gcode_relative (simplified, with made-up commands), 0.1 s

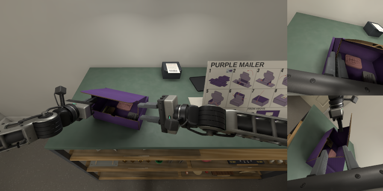R 370 3 173, 38 85 -37, 47 17 87, 38. L 481 229 115, 87 -24 -42, -23 -97 7, 3. Base. Head 0 46. Camera 120 0 512, 70 0 -72, 0 -100 0

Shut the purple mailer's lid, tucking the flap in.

T1 G91 G1 X1.3 Y-0.7 Z3.7 A4.0 B1.2 C0.9 S37.8
T2 G91 G1 X0.0 Y0.0 Z0.0 A0.0 B0.0 C0.0 S5.4
